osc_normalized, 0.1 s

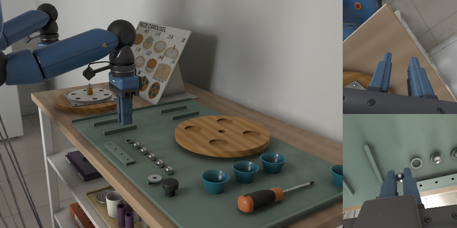R 374 -236 65, 0 0 -100, -7 -100 0, 14. L 344 339 72, 0 0 -100, 73 68 0, 29. Base. Camera -38 -1135 429, 50 80 -34, 85 -53 0

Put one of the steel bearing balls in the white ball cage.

[0.019, 0.166, 0.016, -0.008, -0.007, 0.143, 1.00, 0.000, 0.000, 0.000, 0.000, 0.000, 0.000, 0.39, 0.000, 0.000, 0.000]
